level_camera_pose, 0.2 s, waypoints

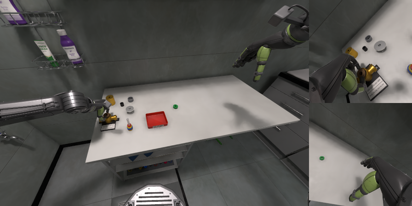R 355 187 377, 0 100 0, -2 0 100, 96, tips 15 -12 123, 21 106 124, 4 106 125, -13 107 122, -28 104 102. L -266 444 366, 0 100 0, 0 0 -100, 15, tips 17 -25 108, 17 -65 109, 6 -44 67, -10 -42 60, -22 -40 54. Camera 494, 0 69 72, 100 0 0
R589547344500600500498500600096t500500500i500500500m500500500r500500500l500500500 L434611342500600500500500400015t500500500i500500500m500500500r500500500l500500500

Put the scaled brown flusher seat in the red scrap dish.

L434608341500600500500500400001t501486492i504518489m500500499r500500499
